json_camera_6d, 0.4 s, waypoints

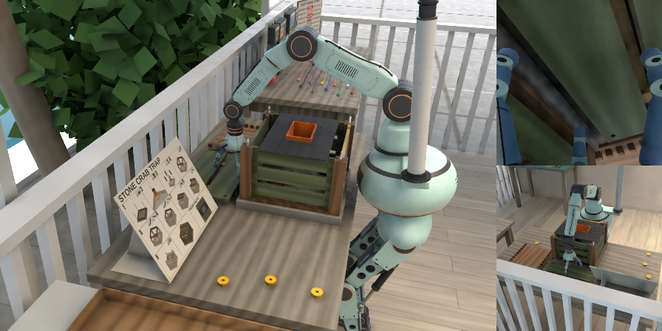R -51 9 1866, -1 88 47, -25 -46 85, 142, tips 0 -82 147, 71 41 147, -71 41 146. Base. Camera 951, 3 -88 -47
{"arm": {"position": [-0.051, 0.009, 1.866], "rotation": [-0.969, 0.109, -0.220, -0.245, -0.457, 0.855], "gripper": 0.142, "thumb": [0.000, -0.082, 0.147], "index": [0.071, 0.041, 0.147], "middle": [-0.071, 0.041, 0.146]}, "base": [0.000, 0.000, 0.000]}

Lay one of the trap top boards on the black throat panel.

{"arm": {"position": [-0.050, 0.039, 1.882], "rotation": [-0.969, 0.109, -0.221, -0.246, -0.457, 0.855], "gripper": 0.142, "thumb": [0.000, -0.082, 0.147], "index": [0.072, 0.041, 0.147], "middle": [-0.071, 0.041, 0.146]}, "base": [0.000, 0.000, 0.000]}
